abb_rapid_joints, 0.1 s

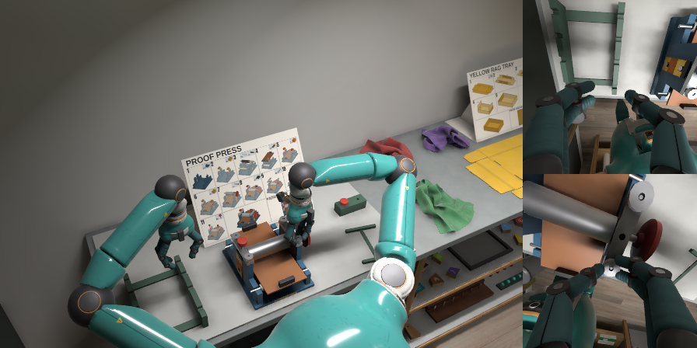R joints 132 78 -71 124 -61 97 -28, 384 -171 161, 1 0 -100, 28 -96 1, 14, tips 0 -16 145, 12 15 146, -12 15 147. L joints 133 70 -67 102 -62 108 -28, 448 167 221, -1 1 -100, -12 -99 -1, 42, tips 0 30 145, 12 -29 147, -12 -29 147. Torso joints 376. Base. Camera -372 443 1177, 65 -42 -63, -54 -84 0
T_ROB_R: MoveAbsJ [132.3,78.2,-71.4,123.6,-60.9,97.0,-28.3], vmax, fine, tool0;
T_ROB_R: g_MoveTo 13.7;
T_ROB_R: Set_thumb [0.0,-16.0,144.7];
T_ROB_R: Set_index [11.5,14.9,146.2];
T_ROB_R: Set_middle [-11.5,14.8,146.5];
T_ROB_L: MoveAbsJ [133.1,69.9,-67.3,102.4,-62.4,108.5,-28.2], vmax, fine, tool0;
T_ROB_L: g_MoveTo 42.0;
T_ROB_L: Set_thumb [0.0,30.1,145.4];
T_ROB_L: Set_index [11.5,-29.2,147.0];
T_ROB_L: Set_middle [-11.5,-28.8,146.8];
Set_torso [375.8];
Set_base [0.0,0.0,0.0];

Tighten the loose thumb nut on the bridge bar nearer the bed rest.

T_ROB_R: MoveAbsJ [135.6,78.4,-75.6,123.4,-60.4,95.3,-1.8], vmax, fine, tool0;
T_ROB_R: g_MoveTo 0.0;
T_ROB_R: Set_thumb [0.0,8.9,132.7];
T_ROB_R: Set_index [11.5,-4.1,138.2];
T_ROB_R: Set_middle [-11.5,-6.2,137.5];
T_ROB_L: MoveAbsJ [133.1,70.0,-67.3,102.5,-62.4,108.4,-28.2], vmax, fine, tool0;
T_ROB_L: Set_index [11.5,-29.1,147.0];
Set_base [0.1,0.0,0.0];
